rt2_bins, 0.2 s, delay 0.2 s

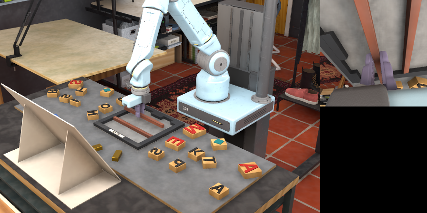R 485 -13 53, 0 -1 -100, 100 -1 0, 11. Base. Camera 1501 1130 855, -62 -64 -45, -71 70 -1

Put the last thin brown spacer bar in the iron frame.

0 128 129 125 127 129 128 255 128 128 128
